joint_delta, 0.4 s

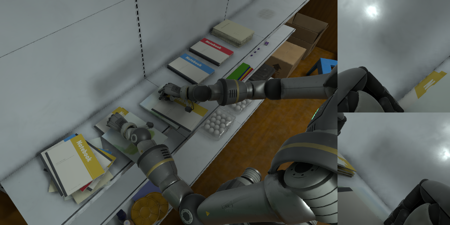R joints 43 18 -58 81 -9 -32 56, 667 19 33, 54 21 -81, 75 30 58, 0, tips 17 38 67, 14 42 105, 5 36 62, -8 34 55, -19 33 50. L joints 32 26 -27 75 -2 -27 39, 719 250 30, 59 0 -81, -81 -1 -59, 0, tips 18 -37 68, 14 -40 104, 5 -36 62, -8 -34 55, -19 -33 50. Torso joints 342. Camera 169 521 807, 42 -47 -78, -75 -67 0

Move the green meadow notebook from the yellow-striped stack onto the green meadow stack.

R505535496595505444506500t501501501i500497499m500500500r500499500l500500500 L475529517602505447505500t500500500i500501501m500500500r500500500l500500500
